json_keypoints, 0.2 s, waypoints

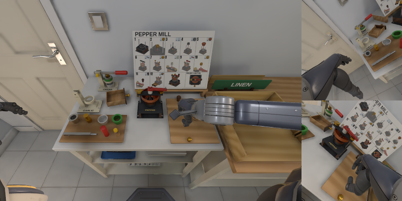R 414 -134 117, 1 2 -100, 99 15 1, 13, tips 17 27 106, 18 67 108, 6 44 74, -10 40 66, -21 39 59. L 328 479 197, 0 0 -100, -100 0 0, 96, tips 15 12 123, 21 -106 124, 4 -106 125, -13 -107 122, -28 -104 102. Base. Head 0 49. Camera 111 1 579, 66 0 -75, 0 -100 0
{"right": {"points": [412.8, -136.3, 237.4, 397.4, -137.0, 117.2, 430.2, -131.8, 117.6], "thumb": [17.4, 26.9, 106.2], "index": [17.8, 66.8, 108.0], "middle": [6.4, 43.5, 74.0], "ring": [-9.8, 40.3, 65.7], "little": [-21.1, 38.7, 59.2]}, "left": {"points": [328.2, 479.1, 317.2, 269.8, 478.7, 197.3, 385.8, 478.8, 197.0], "thumb": [15.0, 12.1, 123.1], "index": [21.1, -105.7, 124.2], "middle": [4.0, -106.2, 125.3], "ring": [-12.5, -106.9, 121.5], "little": [-28.1, -104.4, 102.2]}, "base": [0.0, 0.0, 0.000], "head": [0.002, 0.850]}

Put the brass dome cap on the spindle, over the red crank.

{"right": {"points": [381.8, -161.9, 211.7, 365.3, -163.6, 91.7, 398.3, -158.1, 91.7], "thumb": [17.9, 26.8, 106.8], "middle": [6.4, 43.3, 73.8], "ring": [-9.9, 40.2, 65.7], "little": [-20.8, 38.9, 58.8]}, "left": {"points": [328.1, 478.9, 317.0, 269.9, 478.6, 197.1, 385.9, 478.7, 196.9]}, "head": [0.005, 0.849]}
